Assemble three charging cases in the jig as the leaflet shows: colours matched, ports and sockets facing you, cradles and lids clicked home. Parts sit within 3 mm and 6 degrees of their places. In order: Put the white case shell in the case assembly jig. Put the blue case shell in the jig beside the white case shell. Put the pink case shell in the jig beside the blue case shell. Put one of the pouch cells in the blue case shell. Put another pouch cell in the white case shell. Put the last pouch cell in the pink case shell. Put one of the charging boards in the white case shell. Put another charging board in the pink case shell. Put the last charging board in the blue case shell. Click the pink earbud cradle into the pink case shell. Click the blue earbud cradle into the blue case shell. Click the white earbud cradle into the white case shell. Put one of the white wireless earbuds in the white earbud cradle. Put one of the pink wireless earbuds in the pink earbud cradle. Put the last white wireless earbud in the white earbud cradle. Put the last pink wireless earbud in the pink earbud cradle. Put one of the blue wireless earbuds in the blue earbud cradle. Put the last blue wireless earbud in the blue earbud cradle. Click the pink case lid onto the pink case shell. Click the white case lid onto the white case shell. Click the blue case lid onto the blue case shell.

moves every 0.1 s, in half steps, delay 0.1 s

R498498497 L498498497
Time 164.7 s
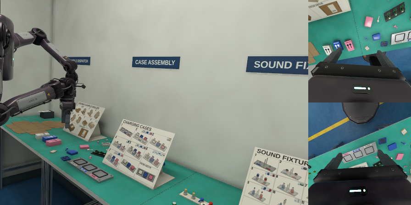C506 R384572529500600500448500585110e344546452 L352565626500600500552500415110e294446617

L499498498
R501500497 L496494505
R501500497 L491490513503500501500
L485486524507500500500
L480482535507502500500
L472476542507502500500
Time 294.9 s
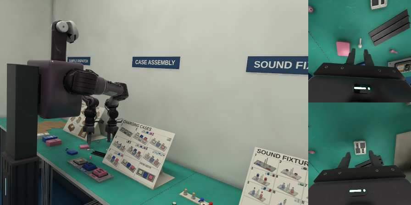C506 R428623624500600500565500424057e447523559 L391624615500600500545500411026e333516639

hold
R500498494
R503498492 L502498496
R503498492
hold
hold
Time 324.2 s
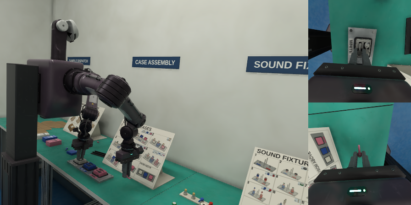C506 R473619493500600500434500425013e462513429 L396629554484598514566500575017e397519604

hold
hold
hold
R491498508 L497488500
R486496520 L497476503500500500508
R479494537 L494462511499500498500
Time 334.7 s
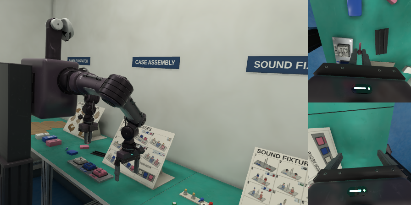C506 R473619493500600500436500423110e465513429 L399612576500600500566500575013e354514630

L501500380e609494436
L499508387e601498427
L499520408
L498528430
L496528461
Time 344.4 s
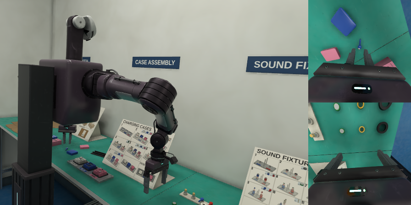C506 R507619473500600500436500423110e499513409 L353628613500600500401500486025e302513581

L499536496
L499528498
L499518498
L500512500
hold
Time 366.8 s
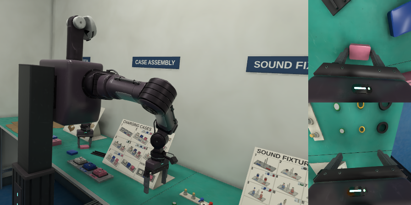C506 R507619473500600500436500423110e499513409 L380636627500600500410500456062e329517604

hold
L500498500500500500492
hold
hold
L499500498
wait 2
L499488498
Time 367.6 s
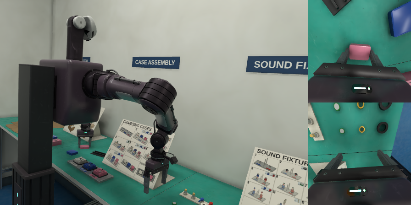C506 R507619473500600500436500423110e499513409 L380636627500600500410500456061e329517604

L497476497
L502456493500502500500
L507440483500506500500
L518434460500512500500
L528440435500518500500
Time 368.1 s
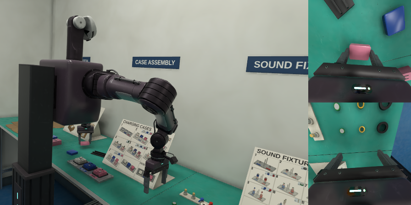C506 R507619473500600500436500423110e499513409 L381627625500600500409500458061e324515602

L541456413500524500500
L549472398500528500500e527494516
L554484392500532500500e545494527
L554492392500536500500e562500534
L553494390497538500500
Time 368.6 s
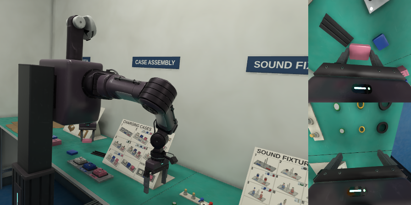C506 R507619473500600500436500423110e499513409 L393616601500600501402500481061e327513604

L551494389497540500500
L551494389500540500500
L553494390500540500500e630514527
L551492391500540500500e644514513
L553492390499540498500e649518494
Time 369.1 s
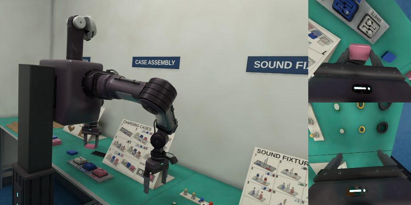C506 R507619473500600500436500423110e499513409 L408615571500600500402499520061e356516613

L551490391499538498500e652514476
L551488391500536500500e661494460
L550490390500534500500e664474436
L548494394500530500500e643476423
L542500408499524498500e603496426
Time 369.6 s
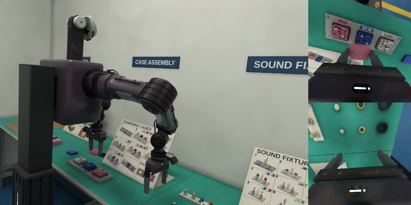C506 R507619473500600500436500423110e499513409 L423612540500600501415500553061e401516604

L533508426499518498500e575500434
L520516450499512498500e553492448
L510520472499506498500e529498469
L504518489
L500510497500502500500
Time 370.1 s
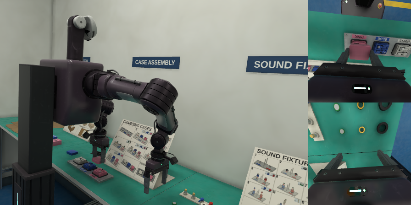C506 R507619472500600500436500423110e499513409 L432616522500600500424500565061e421514588

L499504498
hold
hold
hold
hold
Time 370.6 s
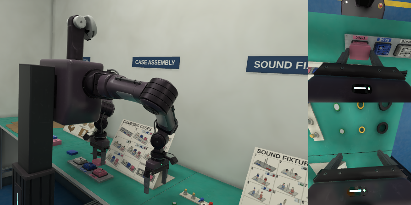C506 R507619472500600500436500423110e499513409 L432617522500600500425500566061e421516587

hold
L496500501
hold
L496500501
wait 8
L502510506
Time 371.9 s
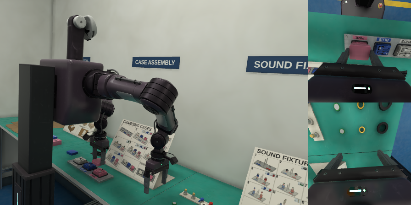C506 R507619473500600500436500423110e499513409 L432617522500600500425500566061e421516587

L506524510
L506534510
L505536509
L502532506499498498500
L498528501
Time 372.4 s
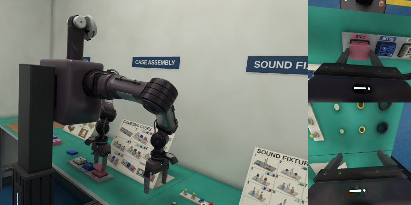C506 R507619473500600500436500423110e499513409 L434625525500600500425500566061e420519587

L497520500500500500500
L497512500
L497514500
L497518500
L497524500
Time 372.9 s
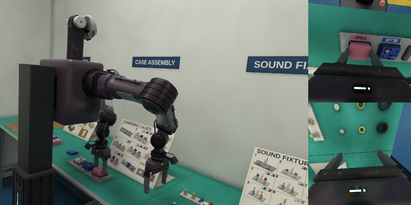C506 R507619472500600500436500423110e499513409 L434630525500600500424500565061e420523587

L497530500
hold
L500500500500500500500
hold
hold
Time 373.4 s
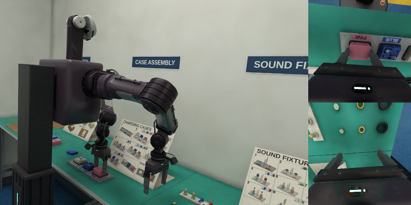C506 R508620472500600500436500423110e500513409 L434630525500600500425500566061e420523587

hold
hold
L497496500
L497490500
L497482500
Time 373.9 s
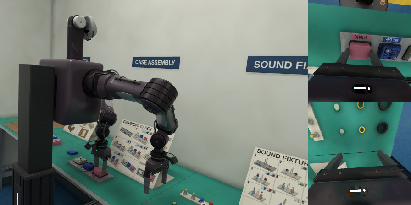C506 R507619473500600500436500423110e499513409 L434629525501600500424500565061e420523587

L497478500
L497484500
hold
hold
hold
L497508500
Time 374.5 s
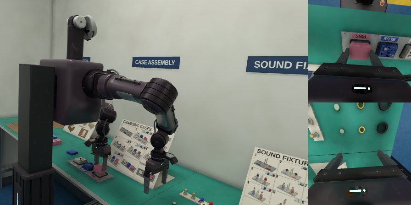C506 R507619472500600500436500423110e499513409 L434626525501600500424500565061e420521588

L497516500
L497516500
L497514500
L497508500
L499504498500500500510
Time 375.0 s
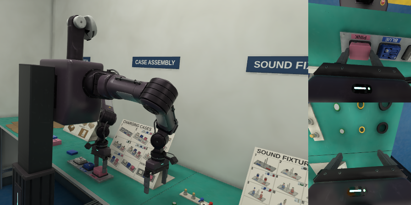C506 R507619473500600500436500423110e499513409 L434630525501600500424500565061e420523587

L499502498500500500509
L497502500
hold
hold
hold
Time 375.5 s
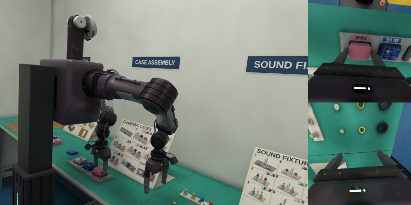C506 R507619473500600500436500423110e499513409 L434630525500600500425500566071e420523587

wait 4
L500498500
L498490501
L496478501500500500492
L491462511500496500500
L483452526499490498500
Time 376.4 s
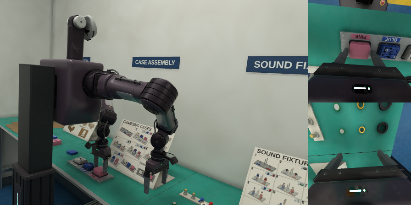C506 R507619473500600500436500423110e499513409 L434628525500600500424500565070e420522587

L471450552497478500500
L459452578498464501500e425454566
L453458595498452501500e400452571
L455466603498442501500
L459472608498434501500
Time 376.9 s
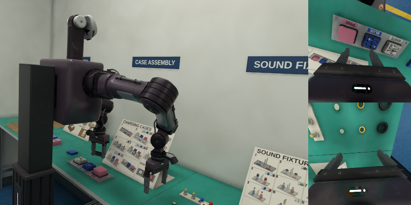C506 R507619473500600500436500423110e500512409 L426615542500600499409501542062e402511603

L464476611498428501500
L474482616498424501500
L485486617497420500500e383486509
L502492618497416500500e411494501
L518498617497414500500e448500498
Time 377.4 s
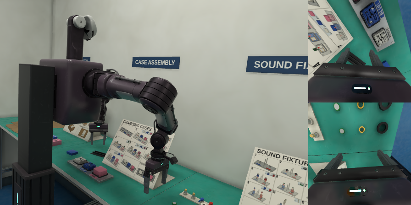C506 R507619473500600500436500423110e499512409 L418609573501600497404500473062e364504613

L535504613499414498500
L551508607500414497500
L566512597500416497500
L579514588500416497500e561516503
L591516574500416497500
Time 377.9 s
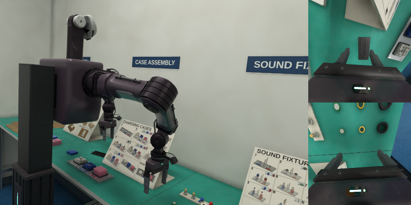C506 R507619473500600500436500423110e500512409 L430610604506600497456500410062e360507613

L601514561500420497500
L609514543500424497500
L614514528503428497500
L616516511503434497500
L611516496503442497500
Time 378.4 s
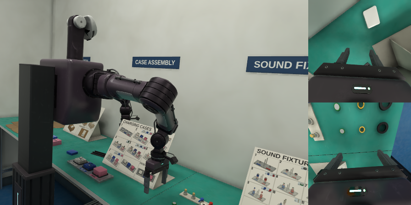C506 R507619473500600500436500423110e499512409 L459615620508600502530500405062e386515610

L596520488503454497500e606530439
L575522485502466499500e594526434
L550522488502478499500
L526522490503488497500
L509518495502494499500
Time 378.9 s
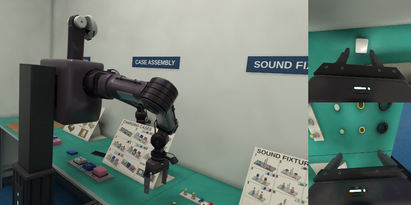C506 R508619472500600500436500423110e499512409 L483621618507600506566500424062e412523595

L502510499
hold
hold
hold
hold
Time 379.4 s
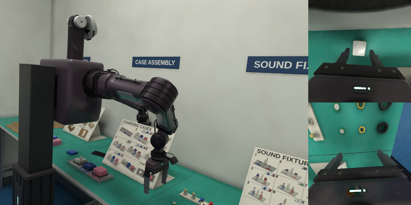C506 R507619473500600500436500423110e499512409 L485624617507600507568501426062e414526592

hold
hold
L494498500
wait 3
L493510498
L493524498
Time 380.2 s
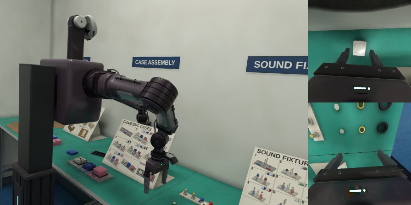C506 R507619473500600500436500423110e499512409 L485624617507600507568501426062e414526592

L493534498500502497500
L493536498
L493534498
L496526498500500500500
L497518497
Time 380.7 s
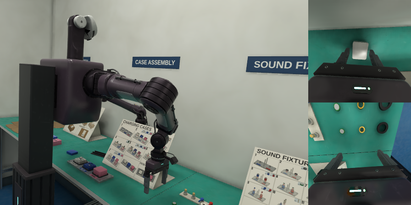C506 R507619473500600500436500423110e499512409 L484633617508599507567500426062e415531589

L496510498
L496504498
hold
hold
L494496500500500500481
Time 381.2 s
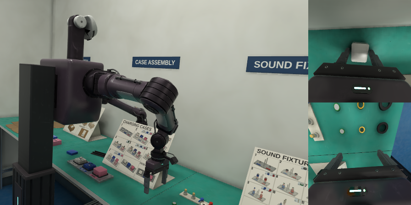C506 R507619473500600500436500423110e499512409 L484636617508599507567500426062e417534586

hold
hold
L496498498
hold
hold
L495498497500500500492
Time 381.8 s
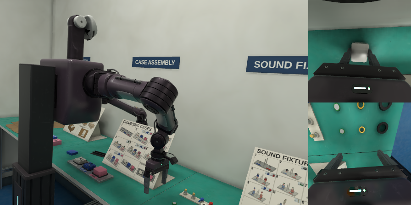C506 R507619473500600500436500423110e499512409 L484636617508599507567500426049e417534586

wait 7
L495488497
L493476498
L489456499500504500500
L480440499500510500500
L456434501500522500500e441448563
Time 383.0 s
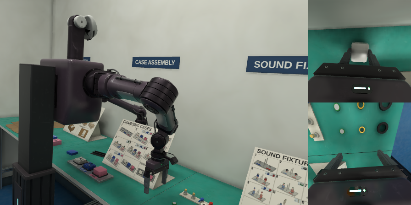C506 R508619473500600500436500423110e499512409 L484631617508599507566500425049e414530591

L429438501499538498500e422444571
L401452499497554500500
L387470498498566501500
L380484493498574501500
L381488485498576501500
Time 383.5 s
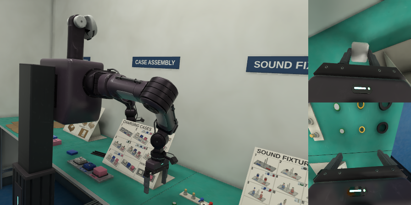C506 R507619473500600500436500423110e499512409 L463617617510599504530500405049e389516609

L391490463500576500500e407470518
L402490440500574500500e423472506
L412490420498570501500e436476503
L418492409498564501500
L423492406498552501500
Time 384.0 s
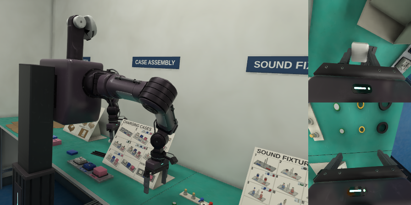C506 R507619473500600500436500423110e499512409 L434614604510599496460500408049e363508613

L423492406500538500500
L423494406500520500500e458500494
L424496404
L428498406e461526495
L430502410
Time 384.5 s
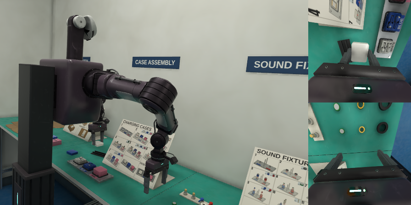C506 R507619473500600500436500423110e499513409 L413612578508599494435501424049e349508612

L439508421
L449512436e482536492
L463516455
L478516472
L488514486
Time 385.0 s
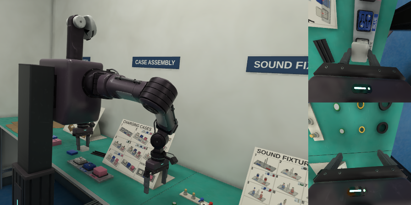C506 R507619473500600500436500423110e500512409 L399615558508599493435500424049e342517610

L495510494
hold
hold
hold
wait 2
L501500502
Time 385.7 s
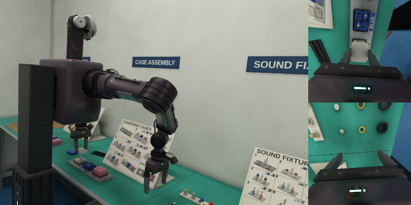C506 R507619473500600500436500423110e500512409 L397617556508599493435500424049e343519610

hold
hold
hold
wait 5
L496514501
L494526502500502500500e489520494
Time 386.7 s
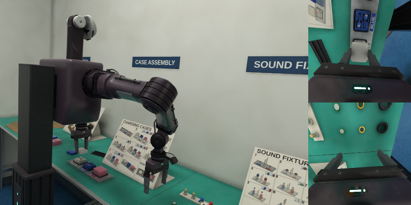C506 R507619473500600500436500423110e500512409 L398617557508599493435500424049e343519610

L494534502e482528492
L494536505e489520494
L496534501
L499528498
L499520498
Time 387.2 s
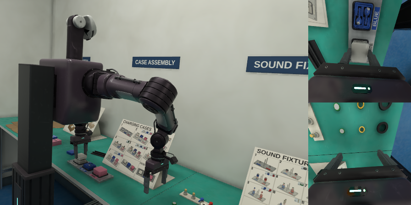C506 R507619473500600500436500423110e500512409 L397627557507599493434500425049e341524608

L497514500
L497514500
L497518500
L497524500
L499530498
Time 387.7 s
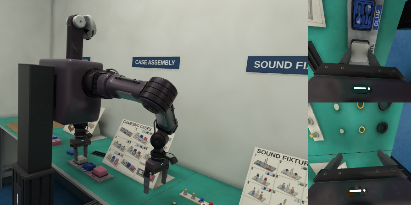C506 R507619472500600500436500423110e500512409 L397630557508599493434500425049e341526608

L497532500
L497528500
L497512500
L497494500
L497480500
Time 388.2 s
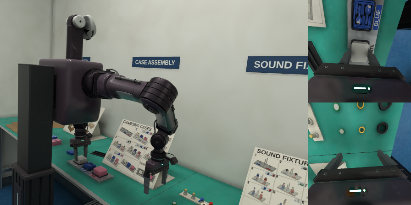C506 R507620472500600500436500423110e500512409 L397630557508599493434500425049e341526608

L499472498
L497480497
hold
hold
hold
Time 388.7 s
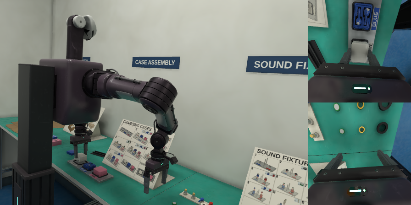C506 R507619472500600500436500423110e499512409 L397626557508599493434500425049e340525608

hold
hold
L497508500
L497516500
L499518498
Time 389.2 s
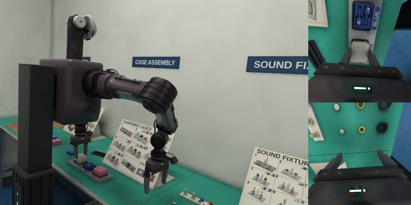C506 R507619473500600500436500423110e500512409 L397627557508599493434500425049e340525608

L497514500
L497508500
L497504500500500500510
L499502498500500500509
hold
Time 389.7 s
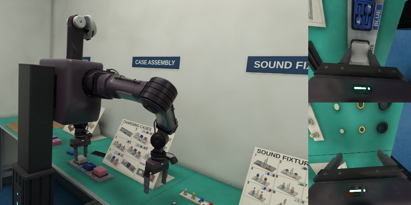C506 R507619473500600500436500423110e500512409 L397630557508599493434500425049e341526608

hold
L497500500
hold
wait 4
L497498500
L497490500e501490504
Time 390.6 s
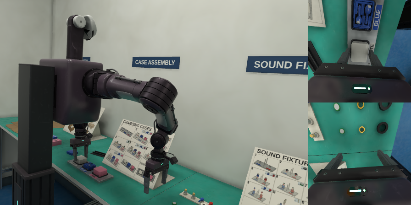C506 R507619473500600500436500423110e500512409 L397630557508599493434500425058e341526608

L498478501500500500504
L499462508
L498454523
L495468549501498502500
L488488574503494503500
